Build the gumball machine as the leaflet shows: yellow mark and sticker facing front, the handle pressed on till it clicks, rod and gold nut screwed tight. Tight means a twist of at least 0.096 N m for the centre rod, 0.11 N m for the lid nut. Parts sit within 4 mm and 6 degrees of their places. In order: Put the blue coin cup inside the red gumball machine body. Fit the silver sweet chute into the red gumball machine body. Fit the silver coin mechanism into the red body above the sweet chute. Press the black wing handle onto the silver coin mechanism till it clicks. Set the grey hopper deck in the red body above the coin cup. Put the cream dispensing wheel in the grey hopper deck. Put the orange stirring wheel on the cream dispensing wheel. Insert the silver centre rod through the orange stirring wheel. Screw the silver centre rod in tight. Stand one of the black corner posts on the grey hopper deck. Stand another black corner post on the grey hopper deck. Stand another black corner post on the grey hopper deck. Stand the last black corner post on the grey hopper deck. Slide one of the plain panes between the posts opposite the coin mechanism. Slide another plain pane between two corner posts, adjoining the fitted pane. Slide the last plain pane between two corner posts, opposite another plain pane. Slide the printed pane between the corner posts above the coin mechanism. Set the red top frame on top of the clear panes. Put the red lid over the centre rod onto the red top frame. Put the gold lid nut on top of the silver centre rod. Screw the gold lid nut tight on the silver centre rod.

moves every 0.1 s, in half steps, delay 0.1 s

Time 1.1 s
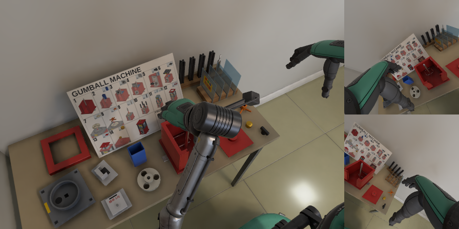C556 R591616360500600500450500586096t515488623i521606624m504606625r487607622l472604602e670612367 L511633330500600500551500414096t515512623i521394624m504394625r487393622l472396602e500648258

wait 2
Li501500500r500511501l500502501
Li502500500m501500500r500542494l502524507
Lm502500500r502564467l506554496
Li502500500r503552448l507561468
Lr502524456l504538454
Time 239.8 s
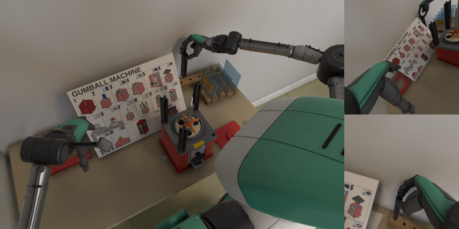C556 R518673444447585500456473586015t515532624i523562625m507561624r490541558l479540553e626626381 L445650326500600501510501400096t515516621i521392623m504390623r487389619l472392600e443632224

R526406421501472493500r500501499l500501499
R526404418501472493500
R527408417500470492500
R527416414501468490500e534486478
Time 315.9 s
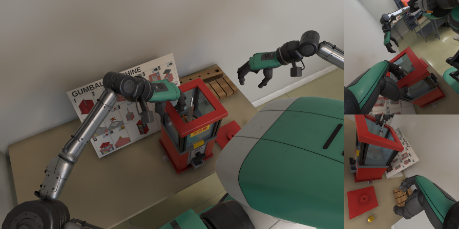C556 R574665396499600501404499526051t515514624i523580625m506580625r490540566l479539560e668634348 L502649355513599504413513452026t514473624i524432626m506432625r490457556l478458551e437627273

R485604453500424500500 L477468489499488501500i500495500m500496500r500500504l501502505
R485604453500424500500 L458468477496476501500r500501504l501501504
R486602455500424500500 L438472468494464503500r501503504l501502504
R488600456500428500500 L417482458494452503500m501499500r500503504l501501505
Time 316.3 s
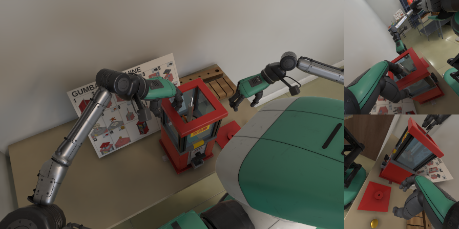C556 R571687386499600500404499473054t515512624i523581625m506581625r490540566l479539560e665635353 L497643353512599504418512445037t514479624i524426626m506427626r490457559l478460554e437624268

R488596459501434501500 L404492451493444504500r500501504
R490582465501446501500 L397498447493440504500r500499504
R492564474501458501500e463510536 L397498447494440506500r500500502
R497544486500476500500e476502524 L399498448494440506500r500500502
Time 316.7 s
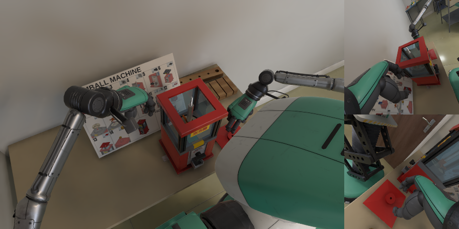C556 R568707378499600500427500432054t515512624i523581625m506581625r490540566l479539560e657638363 L478641343508600504445508417039t514480624i524426626m507426626r490460564l479461559e436626249

R497524494501488499500 L400500450494442506500
R500510497 L404508451494444506500
L413516454496448507500
L430526463497458506500
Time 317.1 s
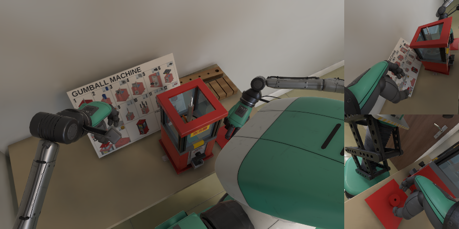C556 R568714376500600501436500423054t515512624i523581625m506581625r490540566l479539560e653639366 L457642332504600503484503401039t514480624i524426626m507426626r490460566l479461559e439629233

L449532474499470504500
L472534486497482503500
L486528494
L496516499499498501500
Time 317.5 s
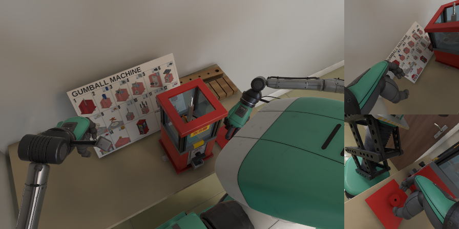C556 R568714375500600501436500423054t515512624i523581625m506581625r490540566l479539560e653639366 L446648326501600502508502400039t514480624i524426626m507426626r490460566l479461559e442632224

hold
L501500499
hold
R500500500
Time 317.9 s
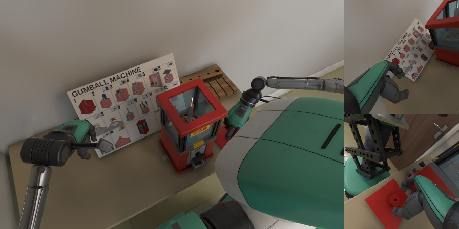C556 R568714376500600501436500423054t515512624i523581625m506581625r490540566l479539560e653639366 L445650326500600501509501400039t514480624i524426626m507426626r490460566l479461559e443633223

R500506500499500501500
R499512501
R499520501
R500528500
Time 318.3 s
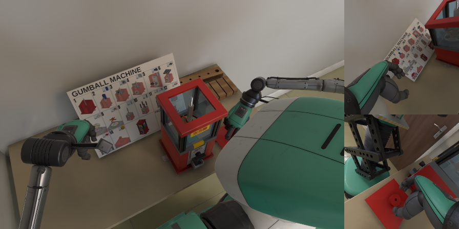C556 R568715376499600500436499423054t515512624i523581625m506581625r490540566l479539560e653639366 L445650326500600501509501400039t514480624i524426626m507426626r490460566l479461559e443633223

R500530500499500501500
R500528500
R500522500
R500514500
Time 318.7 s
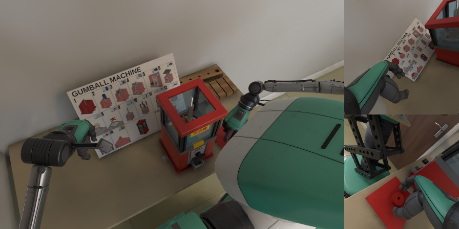C556 R567721376499600499436498423054t515512624i523581625m506581625r490540566l479539560e651641368 L445650326500600501509501400039t514480624i524426626m507426626r490460566l479461559e443633223

R500506500
hold
hold
Rt500504500i500497500m500497500
Rt500509500i500492500m500492500
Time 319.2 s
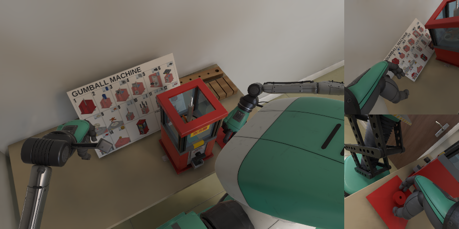C556 R567723376499600499436499423054t515512624i523581625m506581625r490540566l479539560e651641368 L445650326500600501509501400039t514480624i524426626m507426626r490460566l479461559e443633223

Rt500513500i500488500m500488500
Rt500511500i500489500m500488500
Rt500510500i500490500m500489500
Rt500503499i500499500m500498499
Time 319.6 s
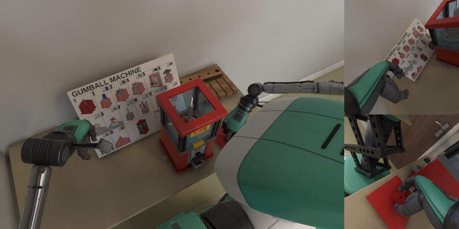C556 R567723376498600499436499423034t515522625i524570625m506571626r490540566l479539560e651641368 L445650326500600501509501400039t514480624i524426626m507426626r490460566l479461559e443633223

Rt501515496i499495498m500494497r500500498l500501498
Rt502526492i499491497m500489495r500500497l501500497
Rt502529491i499488497m499487495l501500497
R499492499t502529490i498486496m499484494r500500497l501501497
R499484499t502528491i498485496r500500497l501501498
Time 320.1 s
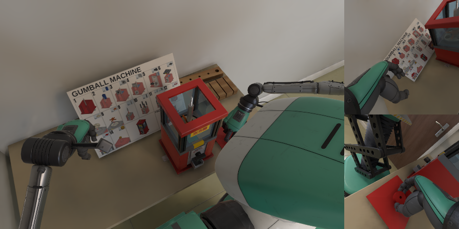C556 R567723376498600499436499423031t516524624i524569625m506571625r490540563l479539557e651641368 L445650326500600501509501400039t514480624i524426626m507426626r490460566l479461559e443633223

R500464500l500500498
R500444500r500500497l500500498
R500418500
R500400500i498487496r500501497l500501498
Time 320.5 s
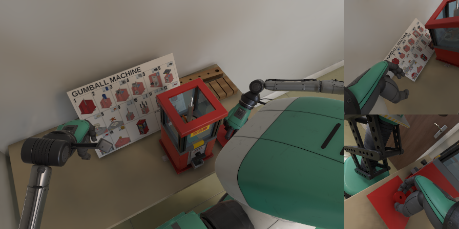C556 R567716376498600499436499423031t516524624i524568625m506570625r490540560l479540554e652640367 L445650326500600501509501400039t514480624i524426626m507426626r490460566l479461559e443633223

R500384500
R500376500
R499370501r500501499l500501499
R497370500
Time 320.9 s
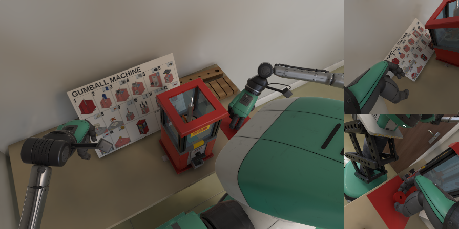C556 R567693376498600500436499423031t516524624i524568625m506570625r490541557l479541552e656636363 L445650326500600501509501400039t514480624i524426626m507426626r490460566l479461559e443633223

R497370500501500499500e493472507
R497372500r499501499l500501499e489468511
R496370499
R497374500
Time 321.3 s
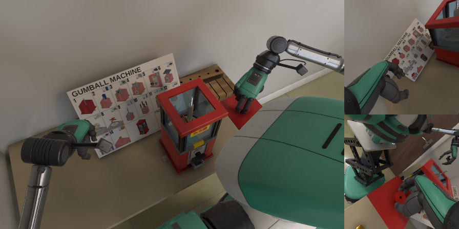C556 R567666376498600501436499423031t516524624i524568625m506570625r490542557l478542551e655631364 L445650326500600501509501400039t514480624i524426626m507426626r490460566l479461559e443632223

R493376499
R487384496
R468404490e456460527
R445428487e449458528
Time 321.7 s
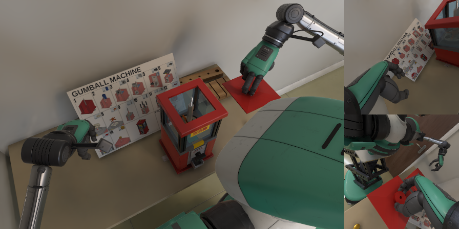C556 R566640375498600500436499423031t516524624i524568625m506570625r490542556l478542551e650625368 L445650326500600501509501400039t514480624i524426626m507426626r490460566l479461559e443632223

R417456481500502500500e436460532
R394478475500504500500e423464533
R380492472499504501500e412468533
R379500471e406468528
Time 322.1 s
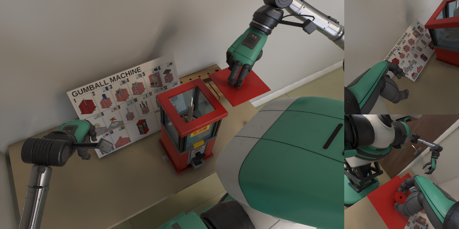C556 R550629371499600500435499424031t516524624i524568625m506570625r490542556l478542551e636616375 L445650326500600501509501400039t514480624i524426626m507426626r490460566l479461559e443632223

R384502471501502501500
R397506475501504501500
R421512480
R446514488
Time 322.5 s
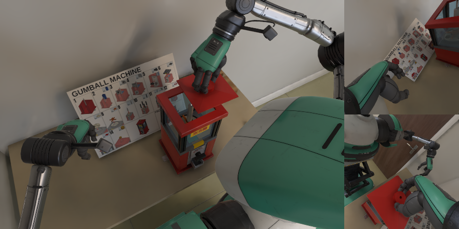C556 R526630366499600500434499425031t516524624i524568625m506570625r490542556l478542551e617610379 L445650326500600501509501400039t514480624i524426626m507426626r490460566l479461559e443632223

R472514494
R490512499
R499508499
hold
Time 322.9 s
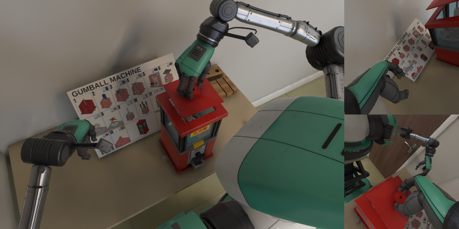C556 R518633364499600499433499426031t516524624i524568625m506570625r490542556l478542551e611611380 L445650326500600501509501400039t514480624i524426626m507426626r490460566l479461559e443632223

hold
hold
hold
R501502499501496501500e503494497
R501506499501494501500
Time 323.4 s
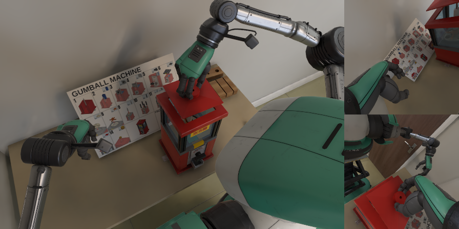C556 R518633364498600500433498426031t516524624i524568625m506570625r490542556l478542551e611611381 L445650326500600501509501400039t514480624i524426626m507426626r490460566l479461559e443632223

R501508499500494500500
R500508500
R500510500500498500500
R501510499
